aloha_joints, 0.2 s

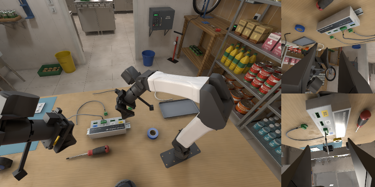R joints 28 -10 118 41 59 -42, 312 -95 127, 14 66 -73, -98 21 0, 75. L joints 44 -34 112 62 78 -15, 203 131 216, 31 -57 -76, 89 46 1, 50. Camera -84 -30 648, 66 -26 -70, -37 -93 0
[0.764, -0.594, 1.962, 1.091, 1.369, -0.255, 0.66, 0.485, -0.167, 2.057, 0.716, 1.023, -0.727, 1.00]

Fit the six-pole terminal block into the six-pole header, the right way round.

done
